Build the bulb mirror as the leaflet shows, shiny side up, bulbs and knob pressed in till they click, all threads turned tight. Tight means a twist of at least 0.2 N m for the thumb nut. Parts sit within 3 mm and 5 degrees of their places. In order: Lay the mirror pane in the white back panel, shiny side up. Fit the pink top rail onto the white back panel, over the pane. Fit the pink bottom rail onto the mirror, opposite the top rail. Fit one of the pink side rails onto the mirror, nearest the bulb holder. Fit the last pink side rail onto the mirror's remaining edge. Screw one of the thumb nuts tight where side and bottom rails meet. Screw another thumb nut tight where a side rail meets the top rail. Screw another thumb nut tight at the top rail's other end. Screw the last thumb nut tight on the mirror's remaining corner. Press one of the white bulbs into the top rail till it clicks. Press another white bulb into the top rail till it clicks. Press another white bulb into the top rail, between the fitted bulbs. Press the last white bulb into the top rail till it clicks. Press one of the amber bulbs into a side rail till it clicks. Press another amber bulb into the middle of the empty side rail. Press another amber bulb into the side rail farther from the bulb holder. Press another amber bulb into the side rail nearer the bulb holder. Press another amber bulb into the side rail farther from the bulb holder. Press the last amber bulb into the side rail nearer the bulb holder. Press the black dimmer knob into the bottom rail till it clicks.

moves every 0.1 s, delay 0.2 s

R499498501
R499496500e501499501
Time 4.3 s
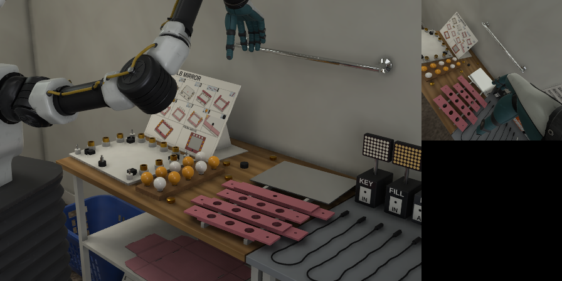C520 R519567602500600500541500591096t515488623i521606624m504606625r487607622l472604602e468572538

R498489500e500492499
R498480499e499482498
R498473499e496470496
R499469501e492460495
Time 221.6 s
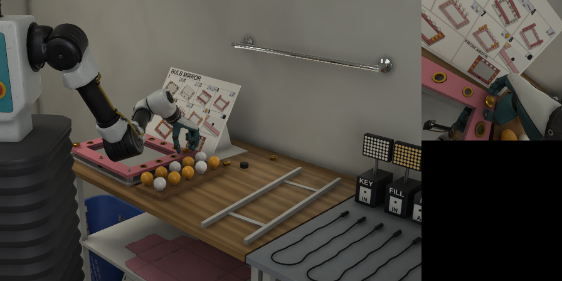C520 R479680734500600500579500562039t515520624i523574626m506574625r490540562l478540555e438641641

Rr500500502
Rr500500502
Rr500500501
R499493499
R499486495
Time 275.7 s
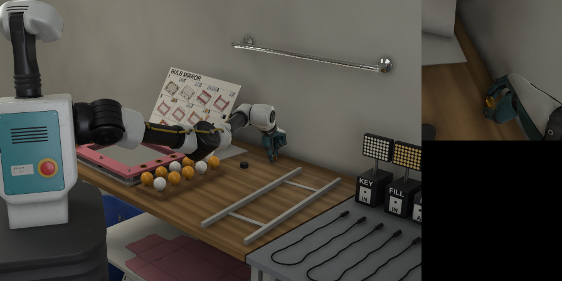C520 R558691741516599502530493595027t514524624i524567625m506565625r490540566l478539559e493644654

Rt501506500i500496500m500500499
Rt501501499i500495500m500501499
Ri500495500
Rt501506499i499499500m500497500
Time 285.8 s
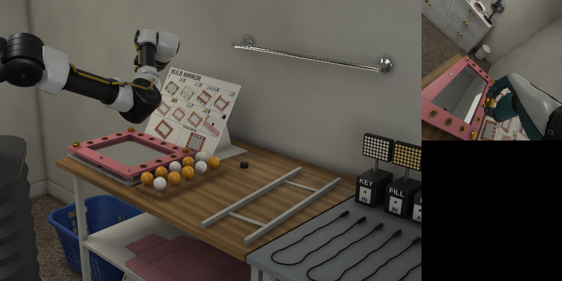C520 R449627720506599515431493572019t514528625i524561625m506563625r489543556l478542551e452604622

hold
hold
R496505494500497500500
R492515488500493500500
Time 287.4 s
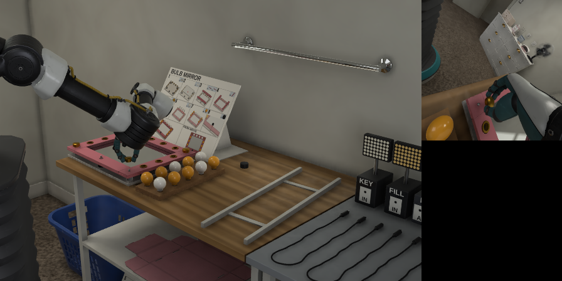C520 R433675692495599515401493514018t514528625i524561625m505563625r489543556l478542551e451618606

R499498500
hold
hold
hold
hold
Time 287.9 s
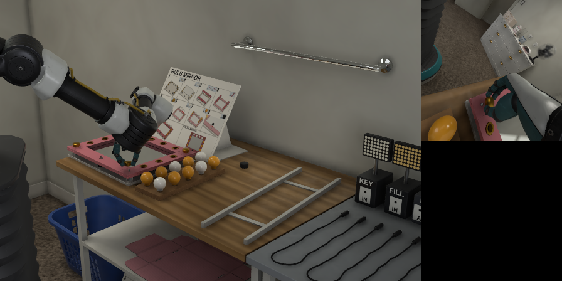C520 R433676692495599515401493513018t514528625i524561625m505563625r489543556l478542551e451619606

hold
R499498500
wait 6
R501500496
R503502493500499500500
R503504492
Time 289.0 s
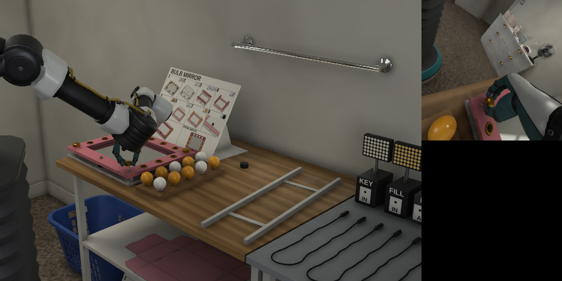C520 R433676692495599515401493513018t514528625i524561625m505563625r489543556l478542551e451619606

R501505495t499513496
R500503497
R500501499
hold
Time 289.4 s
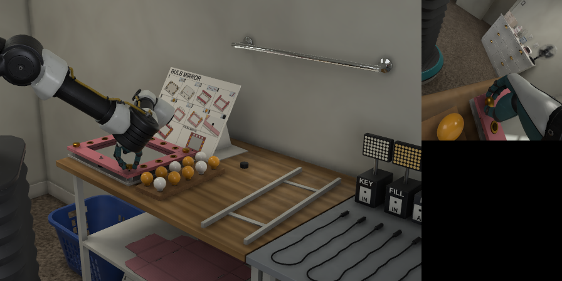C520 R434679690495599515401493512018t514528625i524561625m505563625r489543556l478542551e451618605

R499499501
R498499500
R497500500
R498500498
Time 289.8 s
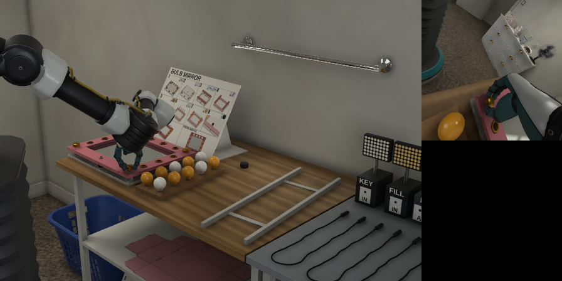C520 R434679690495599515401493512018t513528624i524560625m505563625r489543556l478542551e451619605

R499500498
hold
R500500500500503500500t501508499i499499500m501493497
R499501500500517499500t501509498i499498499m501492496
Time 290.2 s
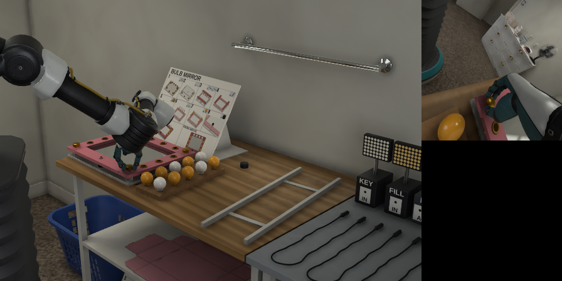C520 R434679690495599515401493512018t513529624i524560625m505563625r489543556l478542551e451619605

R498501499500534499500t501511497i499497499
R497501498500541500500t501513497
R497500499500540501500
R497500500500537500500
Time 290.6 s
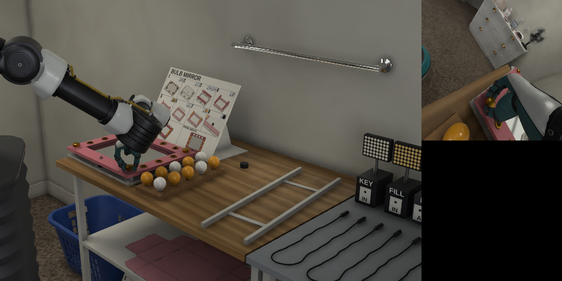C520 R434680690501599515412494547018t513528624i524560625m507563624r489543556l478542551e457616596

R497500501500536500500
R496500501501537500500
R497500502501537500500
R497499501501530500500
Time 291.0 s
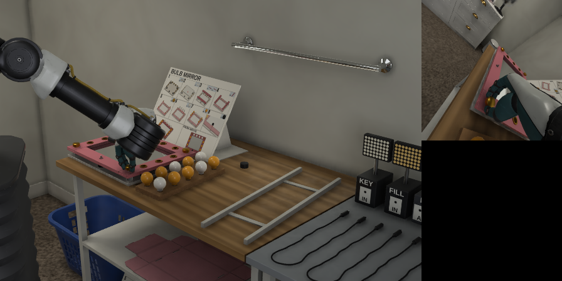C520 R433680690507599513440494580018t513528625i524560625m507563624r489543556l478542551e457618588

R498496501500516499500
R499495501
R499496501t501511498m499492498
Rt501508498i500499500m499493498
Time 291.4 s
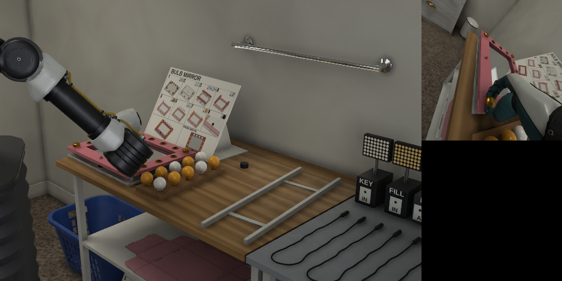C520 R433679690511599510469494595018t514528625i524560625m507563624r489543556l478542551e450627583

hold
Rt501509498
Ri500498499
hold
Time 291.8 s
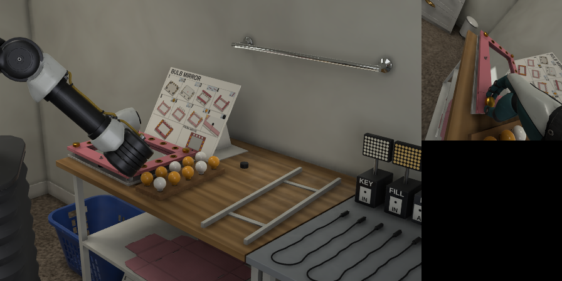C520 R433679690512599510469494595019t514528625i524561625m506563625r489543556l478542551e450627584

hold
R499499501
hold
hold
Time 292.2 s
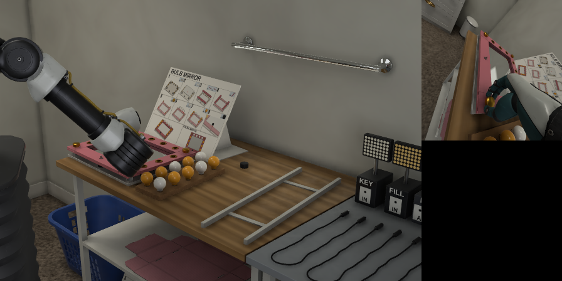C520 R433679690512599510469494595019t515528625i524561625m506563625r489543556l478542551e450627584

hold
R499496499
R499494499500497500500
R499493499500487500500
R500495499500477500500
